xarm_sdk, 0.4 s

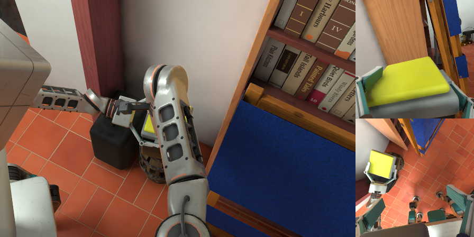R 559 89 770, 0 0 -100, 0 -100 0, 144. L 647 272 451, 87 -48 -11, -48 -78 -41, 144. Camera 379 -377 1832, 20 42 -88, 96 -28 8
right.set_servo_cartesian([559.0, 88.6, 770.1, -179.9, 0.0, -0.1])
right.set_gripper_position(849)
left.set_servo_cartesian([647.1, 272.4, 450.7, -105.4, -65.0, -104.9])
left.set_gripper_position(850)

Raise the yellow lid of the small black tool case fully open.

right.set_servo_cartesian([561.3, 89.5, 770.6, -179.9, 0.0, -0.1])
left.set_servo_cartesian([638.2, 267.5, 433.4, -113.8, -67.4, -98.3])
